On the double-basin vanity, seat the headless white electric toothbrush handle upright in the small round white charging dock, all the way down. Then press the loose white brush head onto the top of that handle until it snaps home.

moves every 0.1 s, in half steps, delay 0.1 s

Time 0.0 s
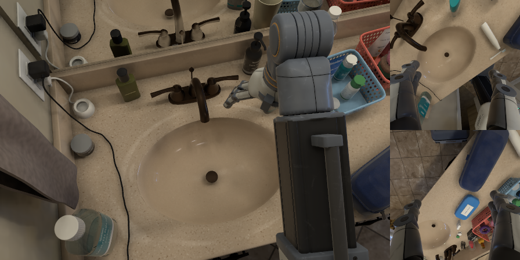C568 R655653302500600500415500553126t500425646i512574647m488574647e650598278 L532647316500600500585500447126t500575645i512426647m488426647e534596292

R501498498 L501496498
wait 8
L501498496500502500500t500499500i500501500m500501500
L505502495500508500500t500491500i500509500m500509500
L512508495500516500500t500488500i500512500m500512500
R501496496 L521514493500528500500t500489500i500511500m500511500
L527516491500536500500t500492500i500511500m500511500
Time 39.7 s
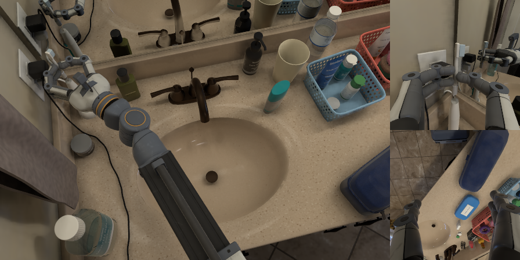C568 R655653302500600500415500552126t500425646i512574647m488574647e650598278 L418658353422500562562502578001t500510629i512492630m488492630e478655293

L503496497
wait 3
L501498498502500499500
L501500498503500497500
L500504500
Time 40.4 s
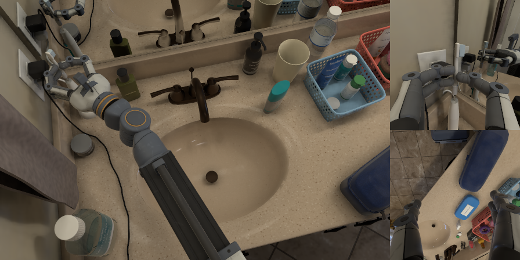C568 R655653302500600500415500552126t500425646i512574647m488574647e650598278 L419659352422500562562501578001t500510629i512492630m488492630e479655293

L501508498
L501510498
L501508496
L501508498
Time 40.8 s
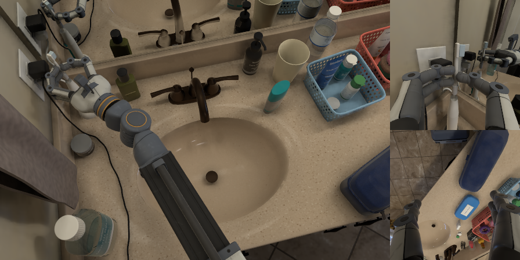C568 R655653302500600500415500552126t500425646i512574647m488574647e650598278 L418661353422500563563500578001t500510629i512492630m488492630e479657293

L501508498
L501510498
L501508496
L501508496
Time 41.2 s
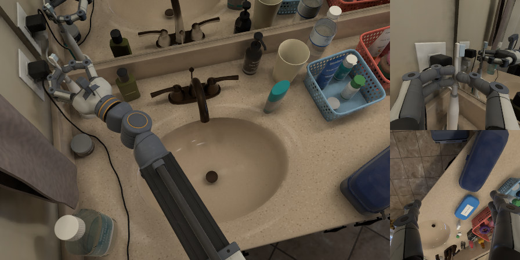C568 R655653302500600500415500552126t500425646i512574647m488574647e650598278 L418663353422500563563500578001t500510629i512492630m488492630e478659293

L501508496
L501512498
L501516498
L500520500
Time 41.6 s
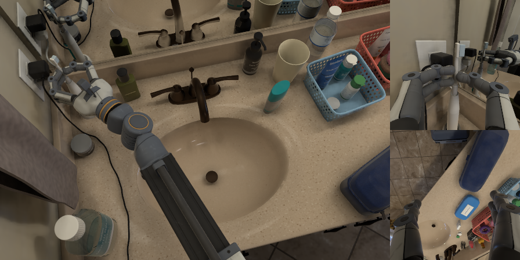C568 R655653302500600500415500552126t500425646i512574647m488574647e650598278 L418664352422499562562500578001t500510629i512492630m488492630e478660293

L500498500
Lt500485488i500513492m500513492
hold
hold
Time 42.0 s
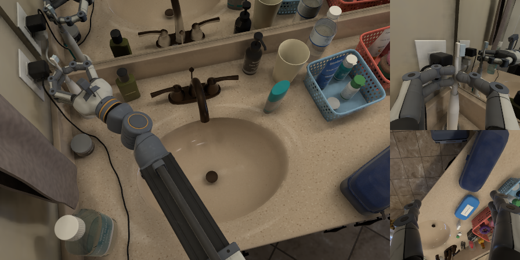C568 R655653302500600500415500552126t500425646i512574647m488574647e650598278 L418664353422500562562500578001t500510629i512492630m488491630e478660293

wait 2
L501494498
L501490498
hold
L501490496
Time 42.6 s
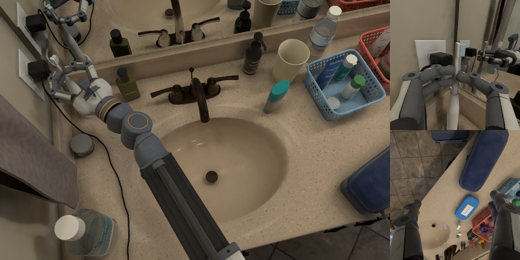C568 R655653302500600500415500552126t500425646i512574647m488574647e650598278 L418664353422500563563500578001t500510629i512492630m488491630e478659293

hold
hold
hold
L501498496
L501502496t500488491i500510494m500510494
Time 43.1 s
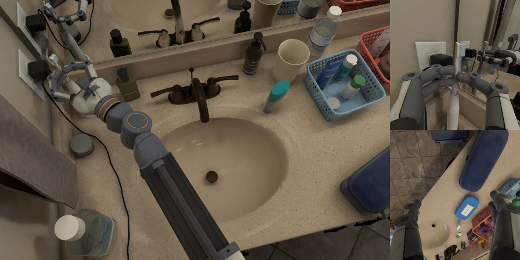C568 R655653302500600500415500552126t500425646i512574647m488574647e650598278 L418663353422500563563500578001t500510629i512492630m488491630e478659293

Lt500496497i500503498m500504498
Lt500501500i500499500m500499500
Lt500502500i500498500m500498500
Lt500504500i500496500m500496500
Lt500505500i500495500m500496500
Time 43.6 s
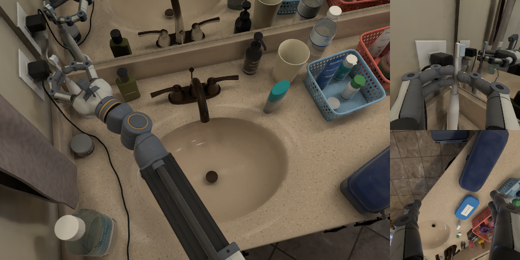C568 R655653302500600500415500552126t500425646i512574647m488574647e650598278 L418664353422500562562500578003t500511629i512491630m488490630e478660293

Lt500505500i500494500m500495500
hold
Lm500497500
hold
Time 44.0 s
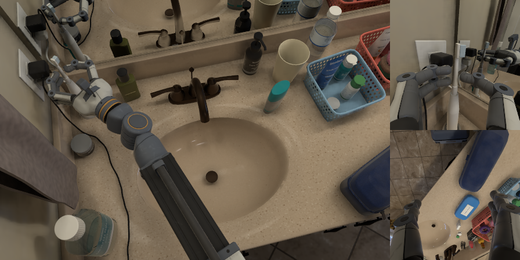C568 R655653302500600500415500552126t500425646i512574647m488574647e650598278 L418664353422500563563500578015t500517629i512485630m488485630e478660293

L503496497
L511496489
L525496476
L545492450
L561490430t500504500i500496500m500496500
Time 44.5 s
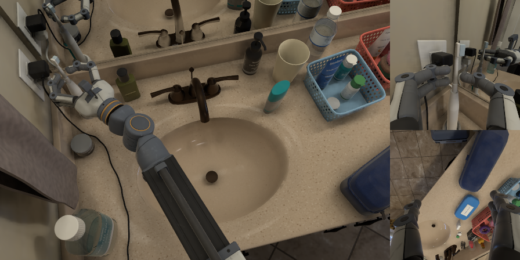C568 R655653302500600500415500552126t500425646i512574647m488574647e650598278 L420664351422500563563500578016t500517629i512485630m488484630e480659291

L571488416t500512501i500487500m500488500
L571488416500502500500t500514501i500485500m500486500
L556490433
L538492454
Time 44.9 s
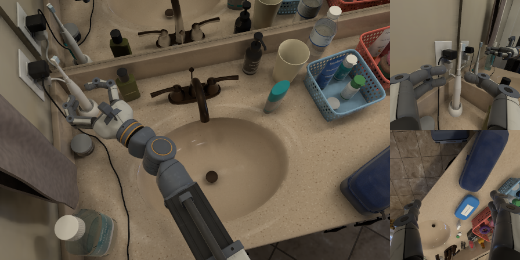C568 R655653302500600500415500552126t500425646i512574647m488574647e650598278 L433662336422500563563500578034t500527630i512475630m488475631e493658276

L519494478
hold
hold
hold
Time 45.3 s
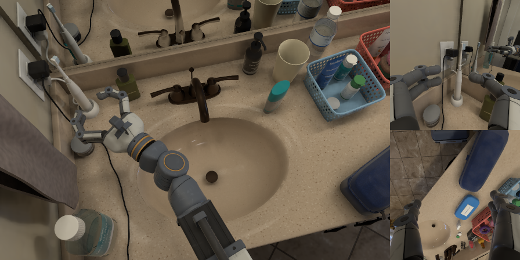C568 R655653302500600500415500552126t500425646i512574647m488574647e650598278 L438662330423500563563500577046t500532630i512469630m488470630e497657270

hold
hold
hold
hold
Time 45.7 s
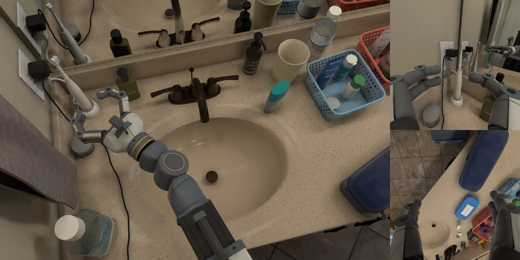C568 R655653302500600500415500552126t500425646i512574647m488574647e650598278 L438662330423500563563500577046t500532630i512469630m488469630e497657270

hold
hold
hold
hold
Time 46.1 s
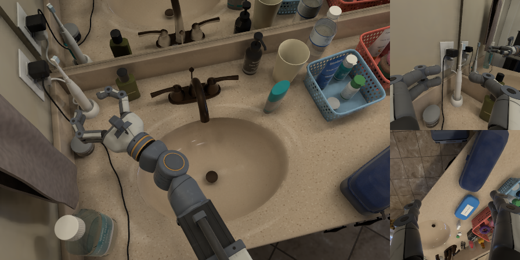C568 R655653302500600500415500552126t500425646i512574647m488574647e650598278 L438662330423500563563500577046t500532630i512469630m488469630e497657270

done
